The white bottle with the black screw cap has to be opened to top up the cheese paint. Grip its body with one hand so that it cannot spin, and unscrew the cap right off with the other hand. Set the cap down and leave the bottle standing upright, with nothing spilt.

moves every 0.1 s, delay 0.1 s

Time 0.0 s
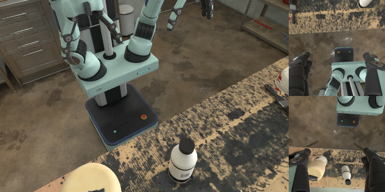C548 R456598396500600500585500552153t500408677i515590678m485590678e417574461 L543601442500600500415500448152t500592677i515409678m485409678e525578515

hold
R502503499501502499500t500504500i500497500m500497500
R505509497502506497500t500507500i500493500m500493500
R509518494504512494500t500510500i500490500m500490500
R513525491506517490500t500510500i500490500m500490500
R516530488508522488500t500509500i500490500m500490500
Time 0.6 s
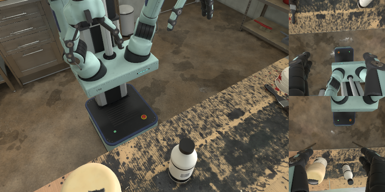C548 R460603395506600504591493542141t500417677i515581679m485581679e416574461 L543601442500600500415500448152t500592677i515409678m485409678e525578515

R519533486509525486500t500507499i500491499m500491499
R521535484510526485500t500506499i500497499m500497499e496500499
R522536483510527485500t500501500i500501500m500501500e499500500
R523538481511528484500t500504502i500493501m500493501e500500499
R523539479513529483500t500498500i500498500m500498500e501501497
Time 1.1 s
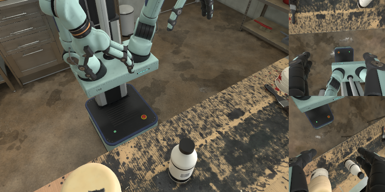C548 R471621387533593513594467495125t500426677i515573678m485573678e415574459 L543601442500600500415500448152t500592677i515409678m485409678e525578515

R523539478514529482500t500502500e505502495
R524539477514529482500t500508500i500496500m500496500e508503494
R524539476514528482500t500501500i500501500m500501500e511505492
R523538475515527481500t500499499e513507488
R521537474515526480500e515508485
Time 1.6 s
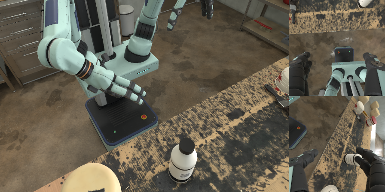C548 R485641376566574511565451442116t500431677i515568678m485568678e420576455 L543601442500600500415500448152t500592677i515409678m485409678e525578515

R520536473516526480500
R520536472516525480500
R520537471517524479500
R519539470517523477500e523525467
R519540467518522475500e526532461
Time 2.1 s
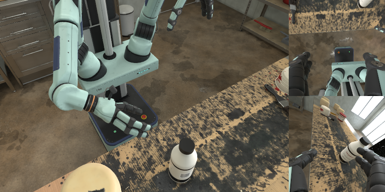C548 R497660361589545496515461409120t500428676i515570678m485570678e429583443 L543601442500600500415500448152t500592677i515409678m485409678e525578515

R519541466518521473500e525539457
R517541466517520472500e523545454
R513537469515517474500e520545459
R508527477510512480500
R504516487506507487500
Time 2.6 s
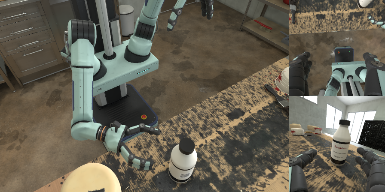C548 R505679344596507473473494404120t500428676i515570678m485570678e441604422 L543601442500600500415500448152t500592677i515409678m485409678e525578515

R502507495
hold
R500500500500501500500
R500500500
hold
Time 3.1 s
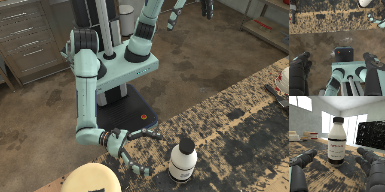C548 R506681341595500469469500405120t500428676i515570678m485570678e443610417 L543601442500600500415500448152t500592677i515409678m485409678e525578515

R501500500t500502501 Lt500499500i500501500m500501500
R507500498t500506501i500496500m500496500 L500500500500505500500t500495500i500505500m500505500
R517499495t500506500 L500500500500511500500t500492500i500508500m500508500
R530500491t500503500i500496500m500496500 L500500500500518500500t500490500i500510500m500510500
R539500487t500501500i500496500m500496500 L500500500500524500500t500490500i500510500m500510500
R544500486t500501500i500495500m500496500 L500500500500528500500t500491500i500510500m500510500
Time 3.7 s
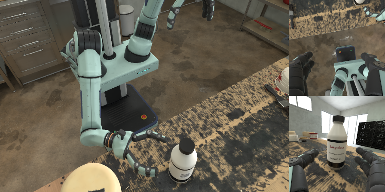C548 R513681339595500469469500405111t500434677i515567678m485567678e447612417 L543601442500600500408500461143t500584677i515418678m485418678e525578515

R545499486m500495500e524517504 L500500500500529500500t500493500i500510500m500510500
R543499486t500503500i500495500m500495500e523518503 L500500501500529500500t500494500i500510500m500510500
R539500487t500503500i500495500m500495500e519517502 L500500500500529500500t500494500i500511500m500511500
R533500489t500503500i500495500m500495500e515514501 L500499500500528500500t500493500i500511500m500511500
R526500492t500503500i500495500m500495500 L500500500500528500500t500493500i500511500m500511500
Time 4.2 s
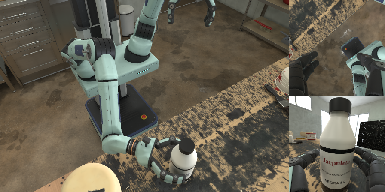C548 R535681332595500469469500405102t500436677i515560678m485560678e458621418 L544601442500600500401500512115t500571677i515434678m485434678e525578515

R518499494t500503500i500495500m500495500 L500500500500528500500t500492500i500511500m500511500
R511500496t500504500i500495500m500495500 L500500500500529500500t500492500i500511500m500511500
R505500498t500504500i500495500m500495500 L500500500500529500500t500492500i500504500m500504500
Rt500504500i500495500m500495500 L500500501500528500500t500491500i500505500m500505500
Rt500504500i500495500m500495500 L500499501500528500500t500491500
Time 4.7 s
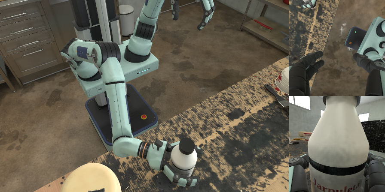C548 R544681329595500469469500405090t500441677i515553678m485553678e461625418 L544601442500600500420500561088t500560677i515449678m485449678e526578515

Rt500504500i500495500m500495500 L500499500500529500500t500491500
Rt500504500i500495500m500495500 L500500499500529500500t500497499i500506499m500506499
Rt500505500i500495500m500495500 L499500500500528500500i500501500m500501500
Rt500505500i500495500m500495500 L499500501500528500500t500499500
Rt500505500i500495500m500495500 L500500500500529500500t500498500
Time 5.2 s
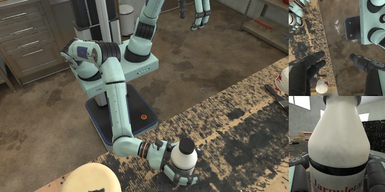C548 R544681329595500468468500405077t500447677i515546678m485546678e461625418 L544601442500600500461500592073t500551676i515455678m485455678e526578515

Rt500505500i500495500m500495500 L500500500500529500500
Rt500505500i500495500m500495500 L500500500500528500500
Rt500505500i500495500m500495500 L500500500500528500500
Rt500505500i500495500m500495500 L500500500500528500500
Rt500505500i500495500m500495500 L500500500500529500500
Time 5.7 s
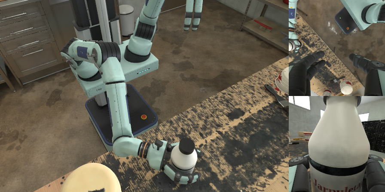C548 R544681329595500468468500405062t500455677i515539678m485539678e461625418 L543601442500600500513500599073t500549676i515453678m485453678e526578515

Rt500505500i500495500m500495500 L500500500500529499500
Rt500505500i500495500m500495500 L500500500500528499500
Rt500505500i500495500m500495500 L499500500500528500500
Rt500501500i500499500m500499500 L500500500500529500500
Rt500509498i500494498m500494498 L500499501500529500500
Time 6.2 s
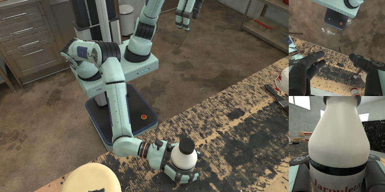C548 R544681329595500469469500405049t500461677i515532678m485532678e461625418 L543601442500600500561500579073t500549676i515453678m485453678e526578516

Rt500520494i500487496m500487496 L500499500500524500500
Rt500529490i500480493m500480493 L500500500500517500500
Ri500483495m500483495 L500500500500510500500
Rt500523493i500487497m500487497
Ri500489498m500489498
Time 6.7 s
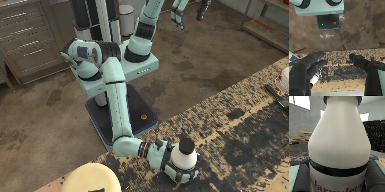C548 R544681329595500468468500405033t500468674i515523674m485523674e461625418 L544601442500600500586500551073t500549676i515453678m485453678e526578516

hold
hold
hold
R500495502 L502505493500502500500
R501491507 L504511485500505500500
R506488518 L507518475500508500500
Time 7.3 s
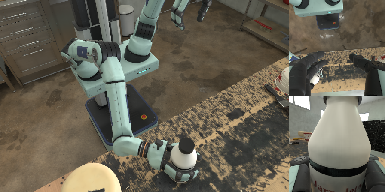C548 R544681330595500468468500405033t500468674i515523674m485523674e461625418 L544602440500600500587500549073t500549676i515453678m485453678e527579515

R510489530 L509522470500510500500
R513491541 L509525467500512500500
R514494546e509479528 L510525466500513500500
R515496549i500491499m500491499 L509524467499514500500
R515497549 L509524469499515500500
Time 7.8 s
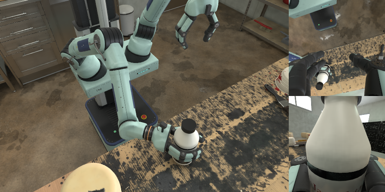C548 R550677348595500468468500405032t500468674i515522674m485522674e464615428 L549615424500600501595500530073t500549676i515453678m485453678e529585501

R515497549 L508522472499515499500
R515498548 L507521475499515499500
R515499549 L506519479499515500500
R515499549 L506517482499514500500
R515499549 L505516485499514500500
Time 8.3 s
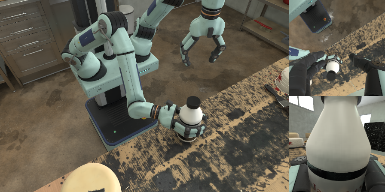C548 R557677374595500468468500405032t500468674i515522675m485523675e467607443 L553626410500600501600500503073t500549676i515453678m485453678e531594488

R515498548 L502515487499514500500
R514498547e508492531 L502512491499514500500
R513498543 L502510495500513499500
R510499533 L501507497500510499500
R506500522 L500504498499506500500
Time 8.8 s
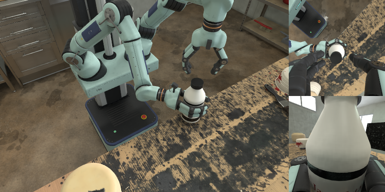C548 R565676398595500468468500405032t500468674i515522675m485523675e471602458 L554633405500600501598500478073t500549676i515453678m485453678e532598484

R502500510 L499501499499503500500
R501499503
L499500500500500500500
hold
hold
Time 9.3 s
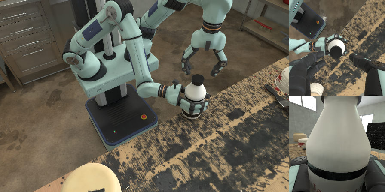C548 R566677401595500468468500405032t500468674i515522675m485523675e472602462 L554634405500600500597500474073t500549676i515453678m485453678e533598485

L500503501t500497500i500504500m500504500
L498507501t500495500i500505500m500505500
L498511501t500495500i500505500m500505500e508498507
L498514500t500495500i500505500m500505500
L499515500t500495500i500505500m500505500
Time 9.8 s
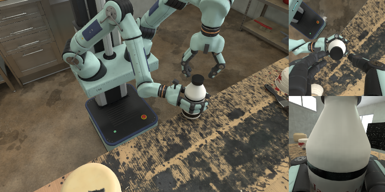C548 R566677401595500468468500405032t500468674i515522675m485523675e472602462 L553638405500600500597500474064t500544677i515458678m485458678e535597487

L498515500t500495500i500505500m500505500
L499513500t500495500i500506500m500506500
L499510500t500495500i500506500m500506500
L500506501t500495500i500506500m500506500
L499504501t500495500i500506500m500506500
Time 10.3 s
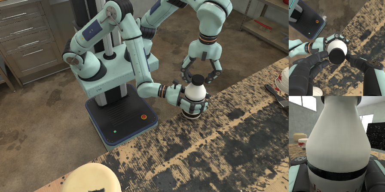C548 R566677401595500468468500405032t500468674i515522675m485523675e472602462 L553645405500600500597500474049t500537677i515466678m485466678e538596490

Lt500501500i500506500m500506500
L500501500t500501500i500501500m500506500
Lm500506500
Lm500502500
Lt500489497i500510497m500508497
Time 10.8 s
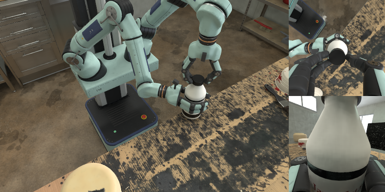C548 R566677401595500469469500405032t500468674i515522675m485523675e472602462 L553645405500600500597500474044t500537677i515468679m485473679e538596490

Lt500478494i500518495m500515495
Lt500471490i500524492m500522492
hold
Lt500472490m500522492
Li500524493
hold
L500500500500498500500
L500500500500496500500
L500500500500492500500
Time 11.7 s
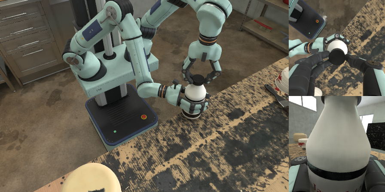C548 R566677401595500469469500405032t500468674i515522675m485523675e472602462 L553646405500600500597500476040t500534676i515470678m485474678e538596490

L500500500500488500500
L500499500500485500500
L500499500500483500500
L500500500500481500500
L501500500500480500500
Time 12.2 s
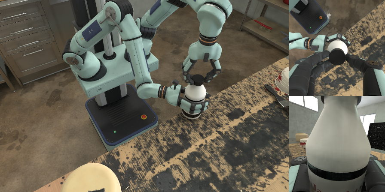C548 R566677401596500471471500404032t500468674i515522675m485523675e472602461 L553646405500600500600500496040t500534676i515470678m485473678e537596490

R499499500501504501500 L501499501500480500500
L501499501500480500500
Rt500523492i500492499 L501499501500480499500
L501500500500480499500
L501500500500478500500
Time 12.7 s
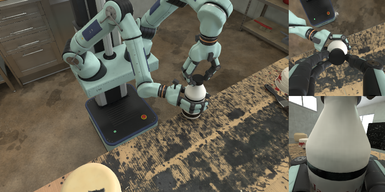C548 R566677401595500469469500405032t500468674i515523675m485523675e472602462 L553645405500600500596500529040t500534676i515470678m485474678e537596490

L501500501500476500500
L501499501500474499500
R499498500500500501500 L500499501500471499500
L501500501500467500500
L501500501500462500500
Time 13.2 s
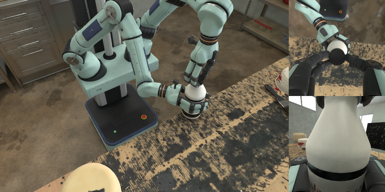C548 R566677401595500468468500405032t500468674i515523675m485523675e472602462 L554645405500600500572500570040t500534676i515470678m485474678e536595490

L501500501501458499500
L500500502501456499500
L500500502501456499500
L500500503500456500500
R500499500 L500500502501457500500
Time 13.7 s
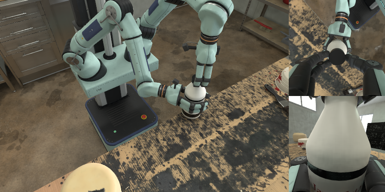C548 R566677401595500468468500405032t500468674i515523675m485523675e472601462 L554645406500600499503501600040t500534676i515470678m485474678e534594490

L499499503501457500500
L499500502501456500500e498499500
L498499503501456500500
L498499502501457500500
L498499502501457501500
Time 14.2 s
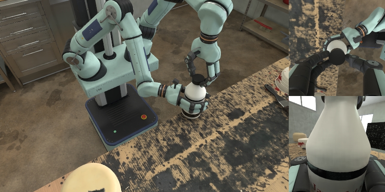C548 R566677401595500468468500405032t500468674i515523675m485523675e472601462 L554645406500600499431501572040t500534676i515470678m485474678e532593491

L497499502501456501500
L497499502501456501500
L497499501501457501500
R500499500 L497499501500457501500
L497499501500457501500
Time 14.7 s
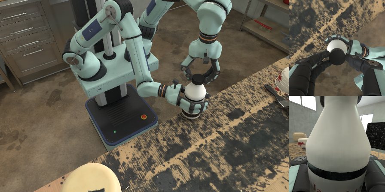C548 R565677401595500468468500405032t500468674i515523675m485523675e472601462 L554645407501600500400501501040t500534676i515470678m485474678e529592491

L497499501500456501500
L497499500500456501500
L498499499500457501500
L498499499500457501500
L498499499500456501500
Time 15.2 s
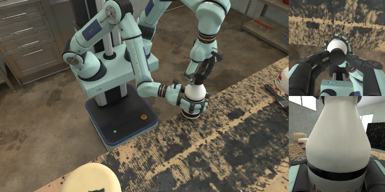C548 R566677401595500468468500405032t500468674i515523675m485523675e472601462 L553645407501600500429500429040t500534676i515470678m485474678e526591490

L498498499500456501500
L499498499500457501500
L499498499499457500500
L499498499499457500500
L500499499500461500500
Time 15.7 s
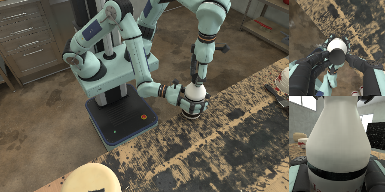C548 R566677401595500468468500405032t500468674i515523675m485523675e472601462 L552644406500600500501500400040t500534676i515470678m485474678e522591488

L500500499500470500500
L500500500500481500500
hold
L500499500500498500500
hold
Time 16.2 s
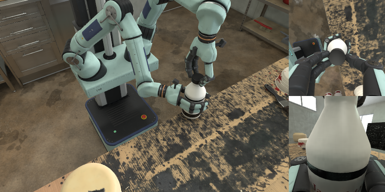C548 R566677401595500468468500405032t500468674i515523675m485523675e472602462 L552644406500600500539500408040t500534676i515470678m485474678e520592487

L500500500
L500499501
L500495501
L501490501
L506485504
L513484508500501500500
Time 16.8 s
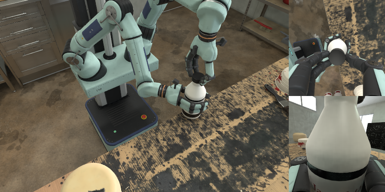C548 R566677401595500468468500405032t500468674i515523675m485523675e472601462 L553642406500600500539500408040t500534676i515470678m485474678e520592486

R498499496 L524490514500503500500
R497499490 L532500518500503500500
R494499480500499501500 L535511519500503500500e519496514
R491499471 L533519517501504500500e518497514
R488499462 L531524515501504500500
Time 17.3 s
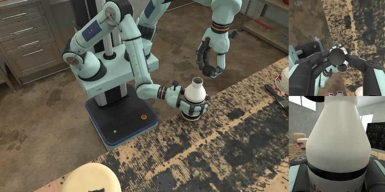C548 R565677397595500468468500405032t500468674i515523675m485523675e471602459 L565640413500600500535500406040t500534676i515470678m485474678e526591490

R487499458 L528528512500504500500
R486499456 L525532510499504500500
R486498457 L522534508500505500500
R486499457 L520536506500505500500
R487499456 L517538504500505499500
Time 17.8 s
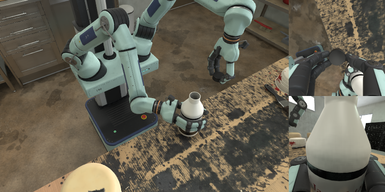C548 R558677376595500469469500405032t500468674i515523675m485523675e468606445 L580655419500600500528501404040t500534676i515470678m485474678e534591494

R486500456 L514540502499505499500
R486499457e495514477 L512540501499505500500
R486499457 L510541500500505500500
R487499457 L508541499500505500500
R486500458 L506539498499506500500
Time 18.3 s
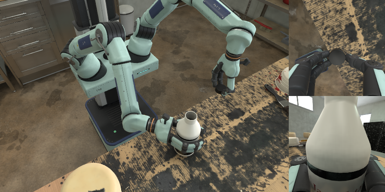C548 R551677353595500469469500405032t500468674i515523675m485523675e465613432 L588677420500600501519501402040t500534676i515470678m485474678e539595493

R487500462 L505537498499506499500
R490501468 L503532499500505499500
R491503473 L502527499500504500500
R493504478 L501522499499504500500
R495505485 L501517499499503500500
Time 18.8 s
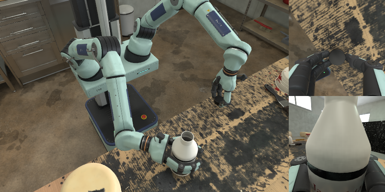C548 R546678333595500469469500405032t500468674i515523675m485523675e461621421 L590695419500600501509501400040t500534676i515470678m485474678e542600489

R497506493 L500510500500502500500
R498504497 L500506500
R500501499 L500503500
R500501500
hold
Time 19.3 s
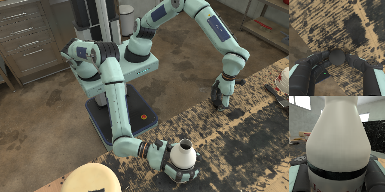C548 R544681329595500469469500405032t500468674i515523675m485523675e461625417 L590700419500600500506500400040t500534676i515470678m485474678e543601487

L500502500499501500500
hold
hold
hold
R500499500500500501500
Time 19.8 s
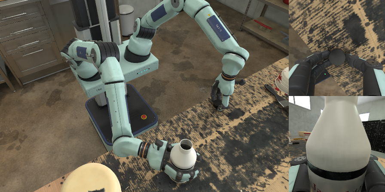C548 R544681329595501469469500405032t500468674i515523675m485523675e461625418 L590700419500600500505500400040t500534676i515470678m485474678e543601488

hold
hold
hold
R500499500500500501500
hold
hold
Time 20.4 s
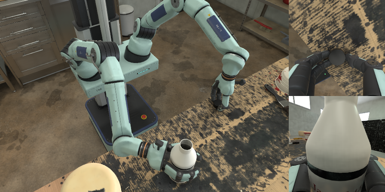C548 R544681329595502469469500405032t500468674i515523675m485523675e461624418 L590700419500600500505500400040t500534676i515470678m485474678e543601488

hold
R500500500500500500500t500516495i500494499m500494499 Lt500480494i500517495m500515495
Rt500505499i500498500m500498500 L501501500t500494499i500505499m500505499
Rt500499500i500501500m500501500 L501500500t500501500i500499500m500499500
hold
Ri500501500m500501500 L500499500i500499500m500499500
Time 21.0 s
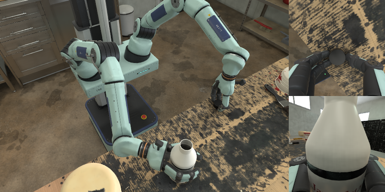C548 R544681329595501469469500405038t500464675i515524675m485524675e460625418 L590700418500600500505500400043t500537676i515469678m485473678e543601488

Rt500502500 Lt500500499i500499500m500499500
Rt500500499i500503500m500503500 L500496500t500502500i500497500m500497500
Rt500494500i500511501m500512501 L500493501t500507500i500491500m500490500
Rt500488501i500519502m500519502 L499488501t500512501i500487500m500484500
Rt500482502i500524502m500525502 L498484502t500512501i500488500m500484500
